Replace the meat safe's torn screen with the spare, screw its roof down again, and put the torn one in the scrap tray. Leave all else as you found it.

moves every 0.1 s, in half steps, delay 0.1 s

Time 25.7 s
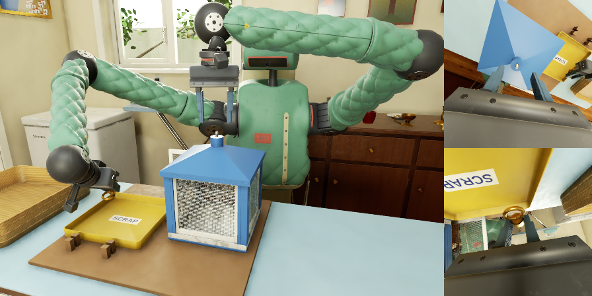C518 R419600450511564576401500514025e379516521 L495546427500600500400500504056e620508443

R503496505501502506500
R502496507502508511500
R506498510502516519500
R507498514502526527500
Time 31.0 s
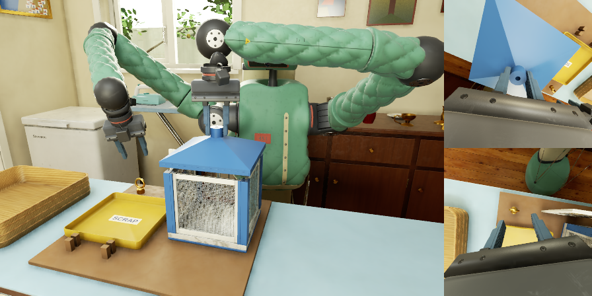C518 R432579470509595529597486517054e384493569 L496550427500600500400500504031e621510442

R517438488463456501480 L504402501e483462521
R535440484467452502500 L519402496e493468519
R557448479470450503500 L540412489e513478515
R580466474479456501500 L568442481e539494507
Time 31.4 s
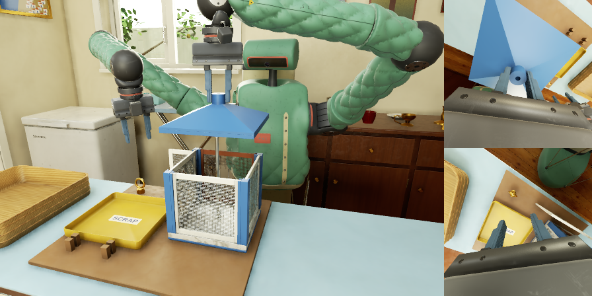C518 R439566467501600505585496553034e381497575 L500530426500600500400500504031e622502447

R595482473489460502500 L590472474e561506502
R601492473496466501500 L600490470e572514501
R605498474498470500500 L602494471e574520501
R603502475499472498500 L599496474e571522503
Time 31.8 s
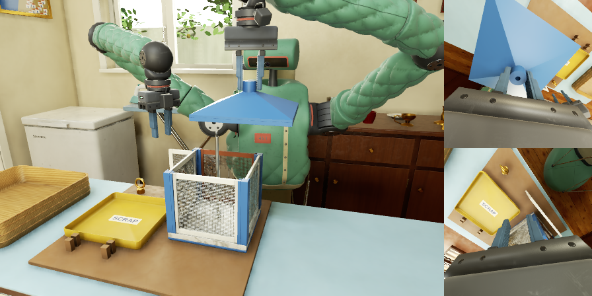C518 R461564460499600500567501574034e388488561 L520527419500600500400500505031e639504449

R602504477500470498500 L596494476e572516509
R600502477500472498500 L594494475e572492527
R603502475500472498500e544478402 L599496474e571492531
R603502475500472498500e536494393 L601494475e569512521
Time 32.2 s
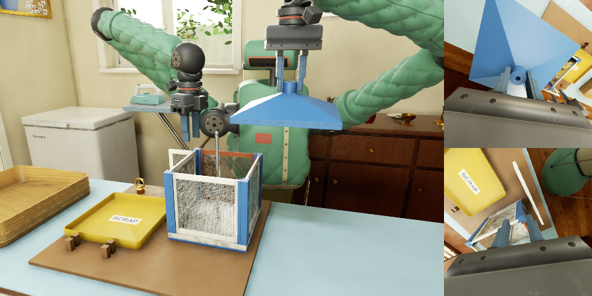C518 R483565454500600500549500587034e399479544 L542526413500600500400500504031e657503455

R599504474500472498500e531504388 L595496471e563524511
R586504477500476498500e517522393 L587496473e555524509
R568502483500482498500e506534405 L573496480e545522509
R543500492500488498500e506524433 L547494491e530516505
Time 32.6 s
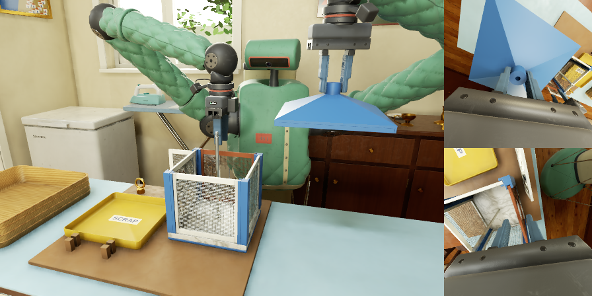C518 R502566449500600500532500595034e403482524 L561527407500600501400500504031e670507458

R523498497498494500500e511508462 L527494498e514510501
R510498502498498500500 L510496502
R503498503
L502496500
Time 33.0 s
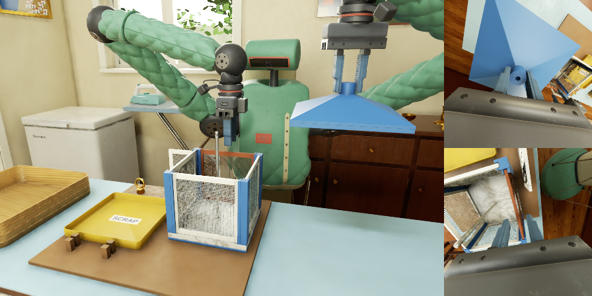C518 R505566449500600500529500596034e404483520 L564526407500600500400500504031e673508459

hold
hold
hold
R501510502
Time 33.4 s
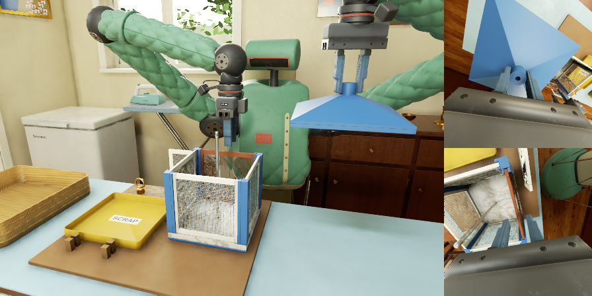C518 R505567449500600500529500596034e404483520 L564527406500600500400500504031e673508459

R501524502
R500540500
R502546500e493528461
R501536502e486538457 L501496502
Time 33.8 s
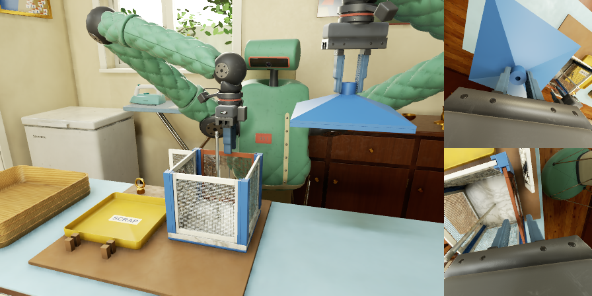C518 R505575448500600500529500596034e403486516 L564526406500600500400500504031e673508459

R500520502e488534466
Re495518478
R503498505
hold
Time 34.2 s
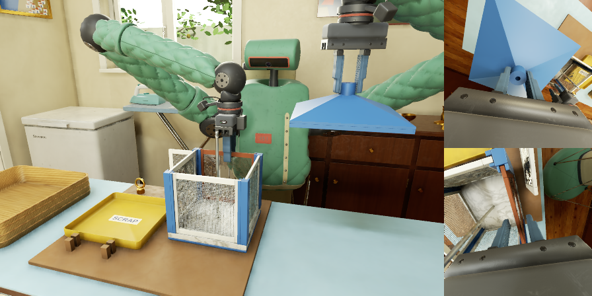C518 R504578448500600500529500596034e401489514 L564526406500600500400500504031e673508459

R503498503500500500466
R502498500
hold
hold
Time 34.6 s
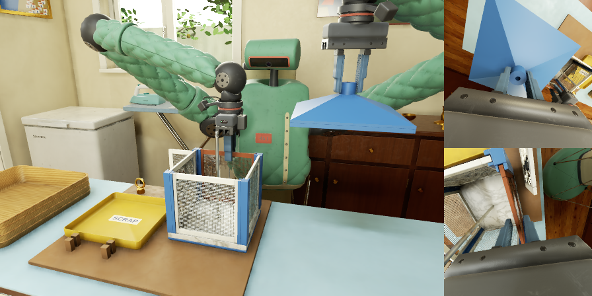C518 R504578448501600500529500596005e401490513 L564526406500600500400500504031e673508459

hold
hold
R501494502
R501482502
R501466502
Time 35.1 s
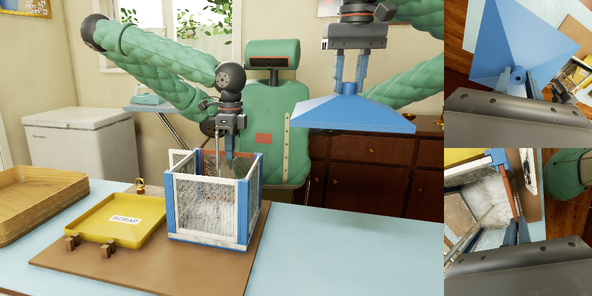C518 R504576448501600500529500596005e401489514 L564526406500600500400500504031e673508459

R501440502
R501416502e507488514
R503400503e509484514
R502394500e511482515
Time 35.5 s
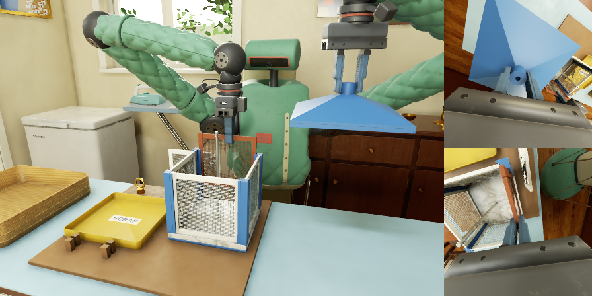C518 R504560448501600500529500596005e401486520 L564526406500600500400500504031e673508459

R502392500e515478514
R501392502e516478512
R498392501e516480510
R488398499e512486511
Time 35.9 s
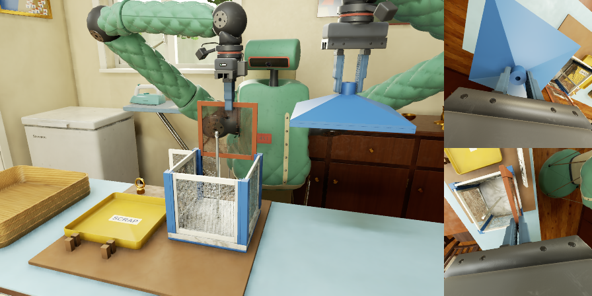C518 R504537448501600500529500596005e403481525 L564526406500600500400500504031e673508459

R458424494e491504510
R425450486e470524513
R404482481e456540512
R400502480e453546509
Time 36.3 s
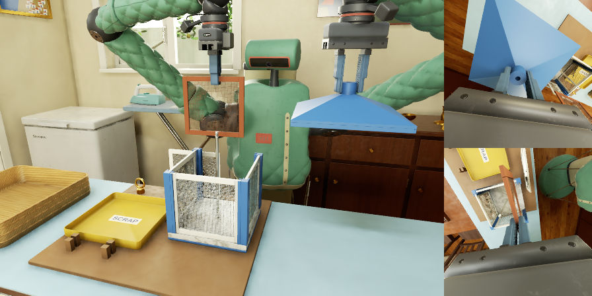C518 R490526445501600500529500596005e397485531 L564526406500600500400500504031e673508459

R399508482e454548510
R401508482e458548511
R402508481e461548509
R404510479e464546506
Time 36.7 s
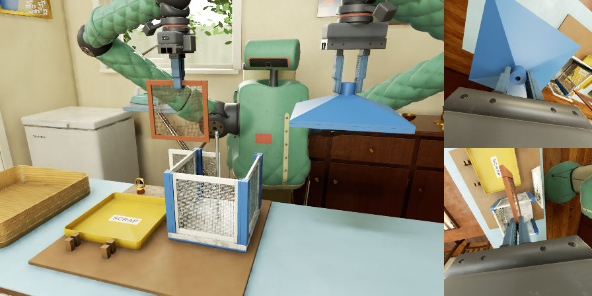C518 R467528440501600500529500596005e386497535 L564526406500600500400500504031e673508459

R405516477498500501500e466546504
R406524473497500503500e468548505
R409534468493500502500
R419544462491500504500
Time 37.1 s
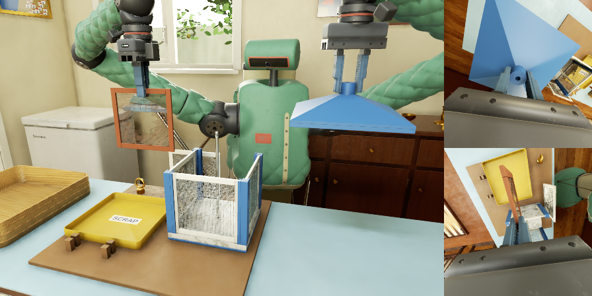C518 R443536433500600497529503596005e378508539 L564527406500600500400500504031e673508459

R428556458488500505500
R441568455486500505500
R456574452485500505500e481544485
R467582451482500506500e484542482
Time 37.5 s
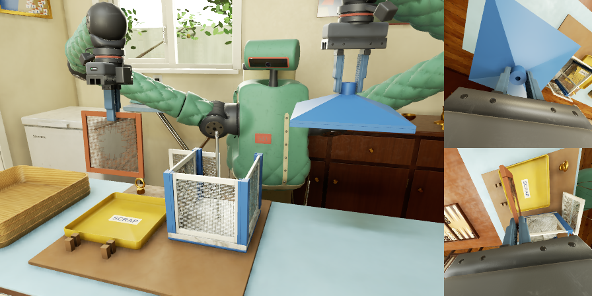C518 R432549424497599488529512595005e373517539 L564526406500600500400500504031e673508459

R477586449480500506500e488536483
R485586449480500506500e493530480
R490576454482500506500e495524476
R494564464485500505500
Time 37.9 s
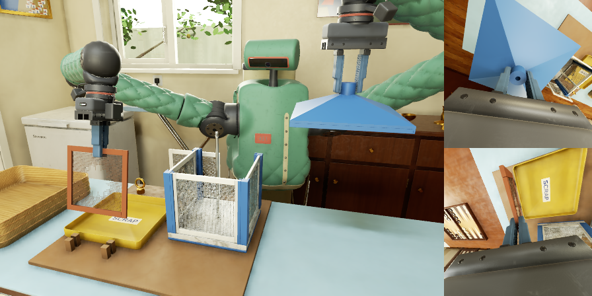C518 R427568413493597475528526592005e370525537 L564526406500600500400500504031e673508459

R497540477489500503500
R501520488
R502504499
hold
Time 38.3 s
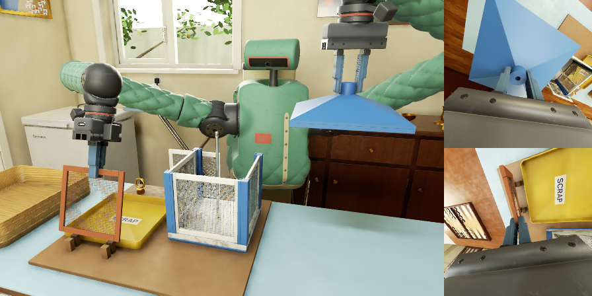C518 R426575409491595471528530591005e369526536 L564526406500600500400500504031e673508459

hold
R503502503
R503510503498500500500
R501510502
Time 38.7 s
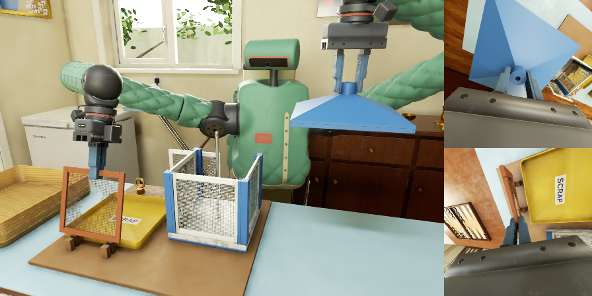C518 R426576409492595470528531591005e369527536 L564526406500600500400500504031e673508459

R501506502
R505502505
R504500507502500500500
R498500491513500497500
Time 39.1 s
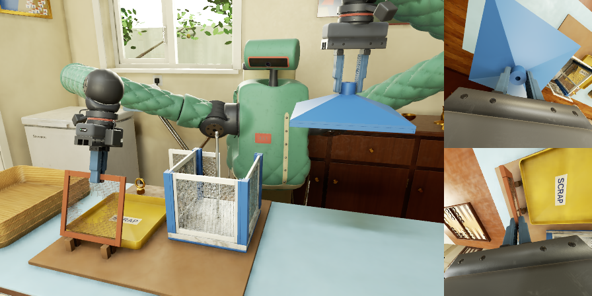C518 R426578410492595470528531591005e369528536 L564526406500600500400500504031e673508459

R492498473527500492500
R490502463531500491500
R491510461531500491500e538476419
R492522471524500493500
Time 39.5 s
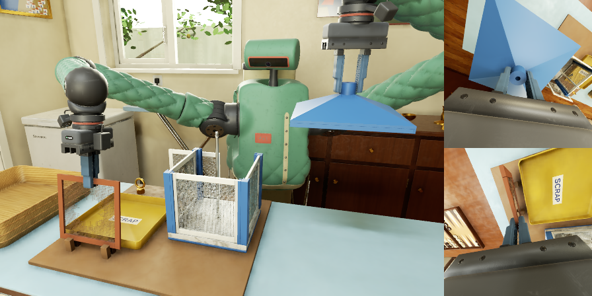C518 R424579402498600492529508595005e375521524 L564527406500600500400500504031e673508459

R494528482517500496500
R498514493
hold
R503498503500500500500
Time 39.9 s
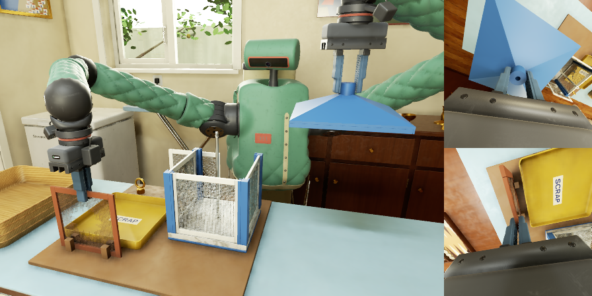C518 R423583399500600500529500596005e378520519 L564526406500600500400500504031e673508459

hold
hold
R501498502500500500515
hold
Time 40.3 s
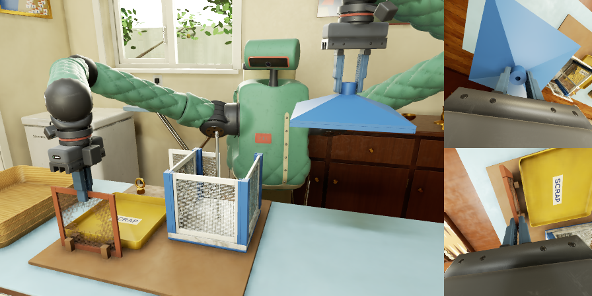C518 R423583399500600500529500596005e378520518 L564527406500600500400500504031e673508459

hold
hold
R501494502
R501480502
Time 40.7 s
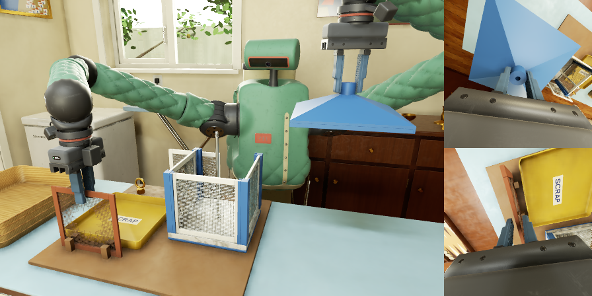C518 R423583399500600500529500596020e378520518 L564526406500600500400500504031e673508459

R503464503
R507438506
R513420515500500500497
R532434539e504486509
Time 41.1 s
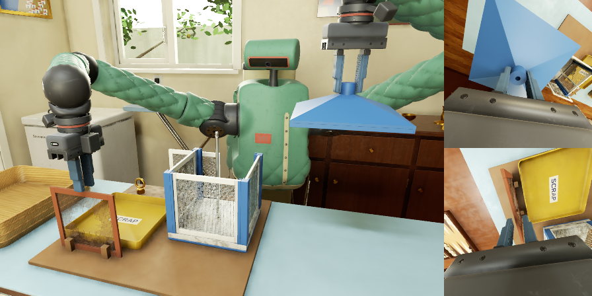C518 R424572400500600500529500596017e379516520 L564526406500600500400500504031e673508459

R553462564e493498519
R562484575e491502522
R566492577e493500521
R567498580e493502519
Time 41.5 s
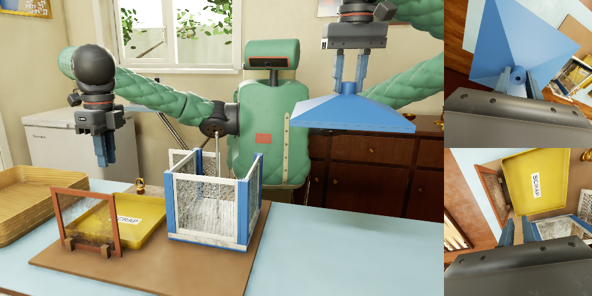C518 R436567415500600500529500596017e376516528 L564526406500600500400500504031e673508459

R566498577e494500517
R566498577e497500514
R566498577e497498512
R566496577500498500500e500496510
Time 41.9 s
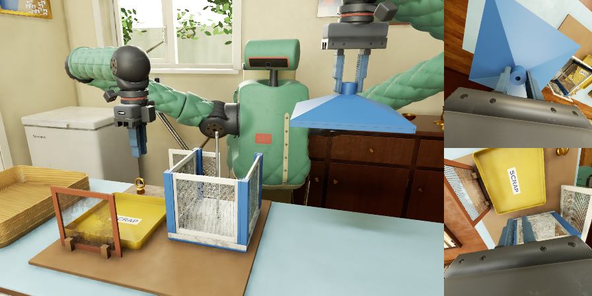C518 R451568432500600500529500596017e374517534 L564526406500600500400500504031e673508459

R566496577e500494508
R567498580
R566498577
R567498580
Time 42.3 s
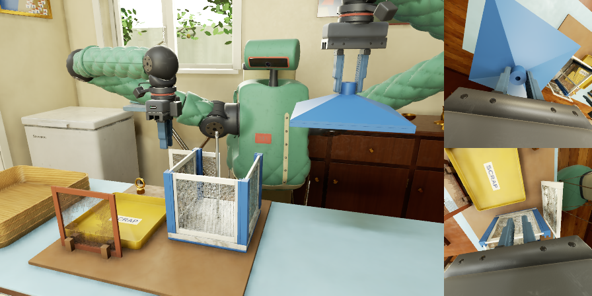C518 R465568449500600499528501596017e374515538 L564526406500600500400500504031e673508459

R566498577
R560496568e510484494
R551496560
R534498539
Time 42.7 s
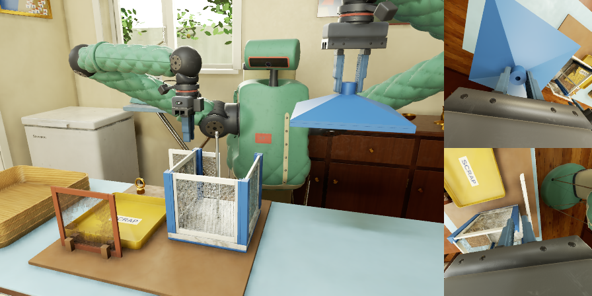C518 R477568464500600499528501596017e376511539 L564526406500600500400500504031e673508459

R518498521
R508496510
hold
hold
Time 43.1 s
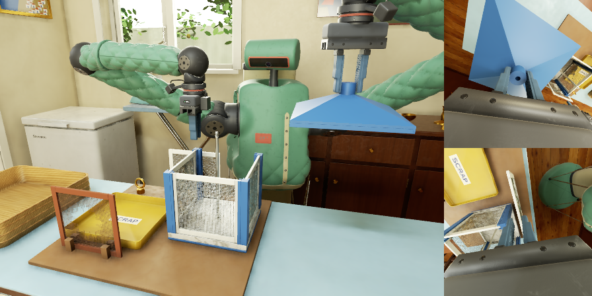C518 R479568467500600500528500596017e376510540 L564526406500600500400500504031e673508459

R504498501
hold
hold
hold
hold
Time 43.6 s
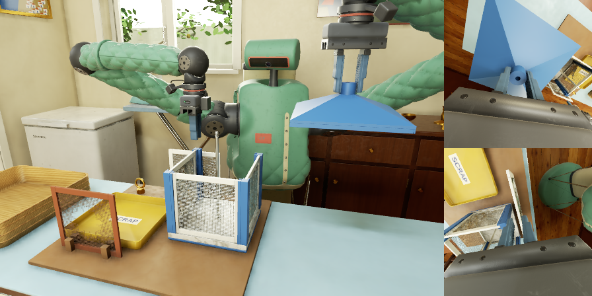C518 R479568466500600500528500596017e376510539 L564526406500600500400500504031e673508459

R501508502
R501520502
R501534502
R501546502
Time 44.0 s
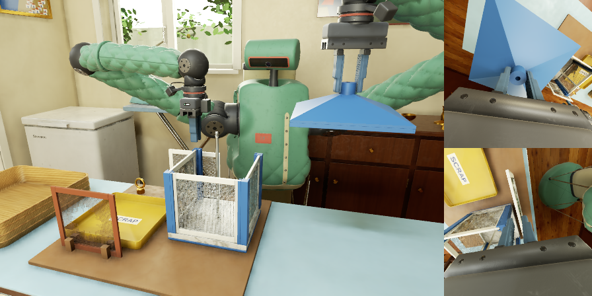C518 R479571467500600500528500596017e376511539 L564526406500600500400500504031e673508459

R503550503
R503544503e497516477
R502530500
R501514502
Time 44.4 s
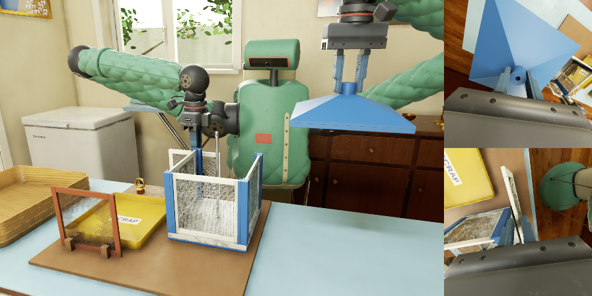C518 R479582467500600500528500596017e375514536 L564526406500600500400500504031e673508459

R503502503
R503498503
hold
R501498502500500500483
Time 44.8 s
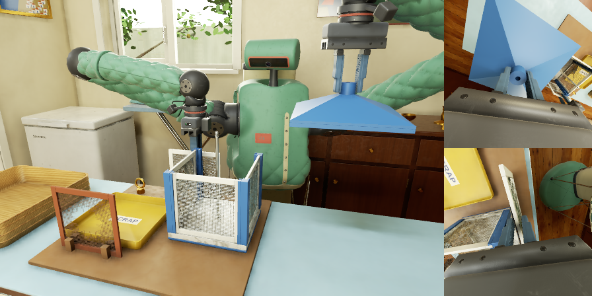C518 R479583467500600500528500596017e375514536 L564526406500600500400500504031e673508459

hold
hold
hold
hold
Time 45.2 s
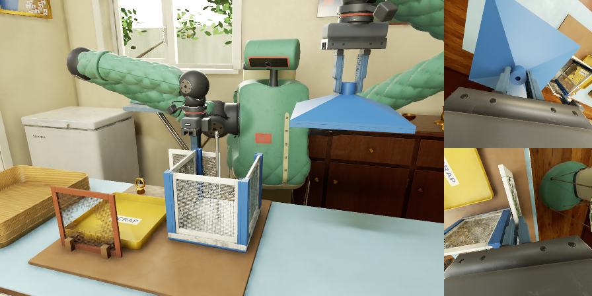C518 R479583467500600500528500596005e375514536 L564526406500600500400500504031e673508459

hold
R501494502
R501480502
R502464500
R502440500
R501418502
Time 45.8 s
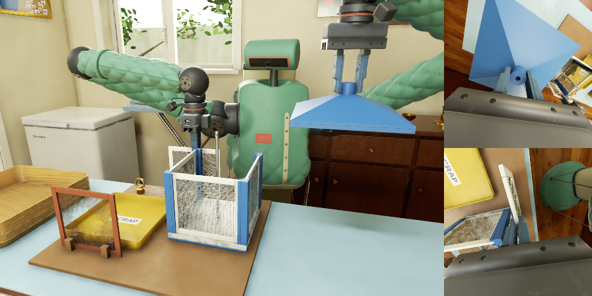C518 R479578466500600500528500596005e375512538 L564526406500600500400500504031e673508459

R503402503e512476509
R503400503e513474505
R502396500e517468506
R502396500e519464505
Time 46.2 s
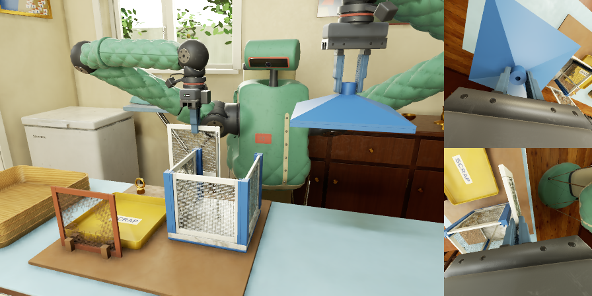C518 R479558467500600500528500596005e378506542 L564526406500600500400500504031e673508459

R504396501e524462502
R511398497e530456497
R528408484501500502500e544444480
R546422472501500504500
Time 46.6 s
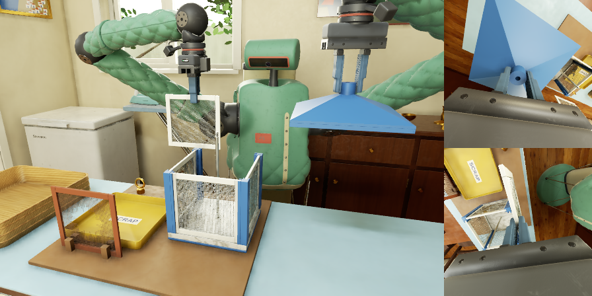C518 R481536466500600500528500596005e384496542 L564526406500600500400500504031e673508459

R566446458501500506500
R578472449501502506500
R583492446502502507500e582440425
R578504449502500507500e578454422
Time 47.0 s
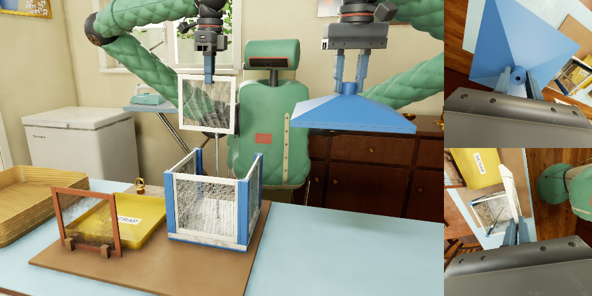C518 R495526456496600501529500596005e401480531 L564526406500600500400500504031e673508459

R558522463
R534536479500500502500
R514532493
R504518501
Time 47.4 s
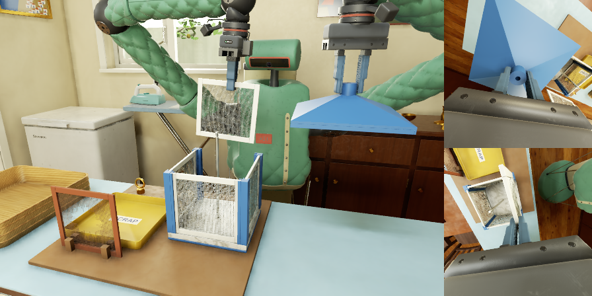C518 R506532448492600503529500596005e410476523 L564527406500600500400500504031e673508459

hold
hold
hold
R504504501
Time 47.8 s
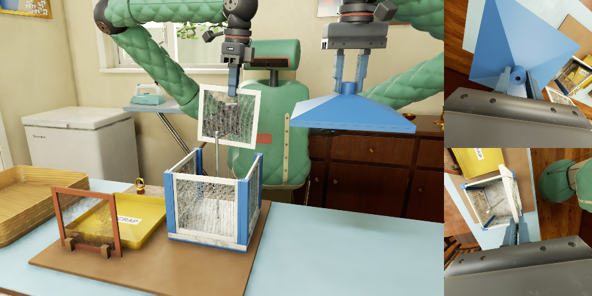C518 R506534448493600502529500596005e409477523 L564526406500600500400500504031e673508459

R506510501
R506514501
R506514501
R505514503
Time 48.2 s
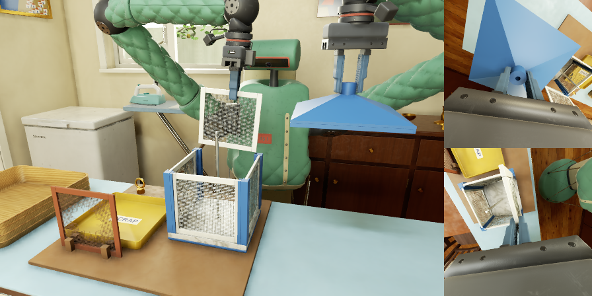C518 R507537447493600502529500596005e410477522 L564526406500600500400500504031e673508459

R505514503499500498500
R501516502
R500516502499502496500
R497514503499502496500
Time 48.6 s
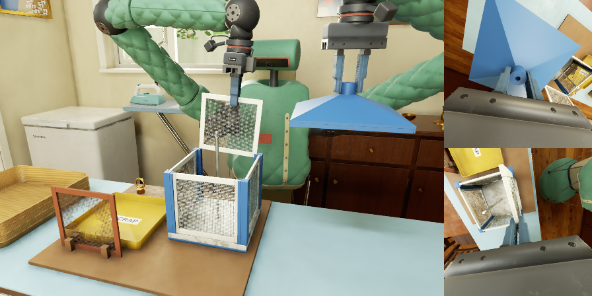C518 R507541448493600502529500596005e409478521 L564526406500600500400500504031e673508459

R499510504497500495500e489516485
Re494512484
hold
hold
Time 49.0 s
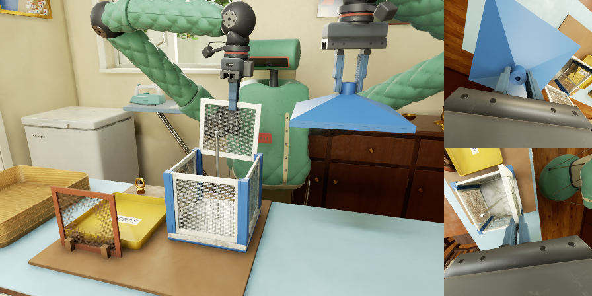C518 R507543448496600501529500596005e407479521 L564526406500600500400500504031e673508459

hold
hold
R500506502499500496500
R497518503499500494500
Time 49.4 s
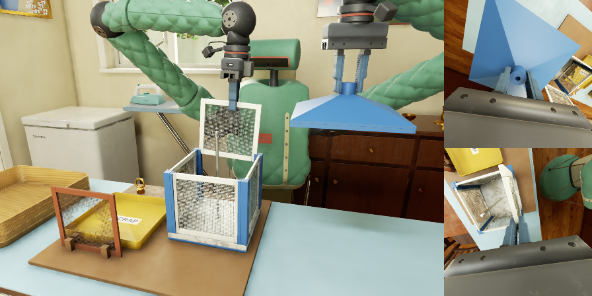C518 R507543448495600501529500596005e406480521 L564526406500600500400500504031e673508459

R495526505498500491500
R495532505498500491500
R497544505498500493500
R499556504e490524475
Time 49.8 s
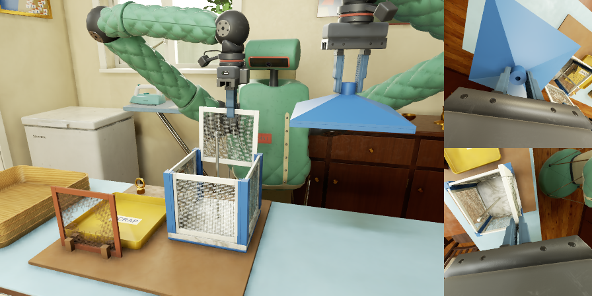C518 R505550448502600500529500596005e401485521 L564526406500600500400500504031e673508459

R501566502e495524468
R502574500e498522465
R501574502e500520465
R501568502
